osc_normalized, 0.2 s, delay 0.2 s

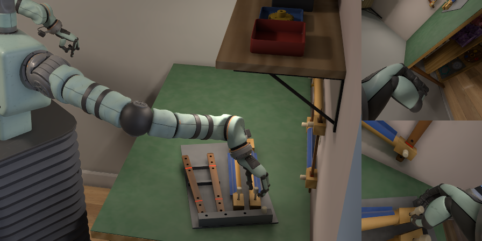R 407 -729 73, 0 -1 -100, 7 -100 1, 24, tips 12 21 104, 20 57 105, 5 58 105. L 392 289 158, 0 0 -100, -83 56 0, 0, tips 18 -37 68, 15 -39 104, 5 -37 63. Base. Camera -552 -1535 1084, 54 65 -53, 76 -64 -1

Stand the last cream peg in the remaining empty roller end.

[0.001, 0.000, 0.009, 0.000, 0.000, 0.000, 0.39, 0.000, 0.000, 0.000, 0.000, 0.000, 0.000, 0.000, 0.000, 0.000, 0.000, 0.000, 0.000, 0.000, 0.000, 0.000, 1.00, 0.000, 0.000, 0.000, 0.000, 0.000, 0.000, 0.000, 0.000, 0.000, 0.000, 0.000, 0.000]
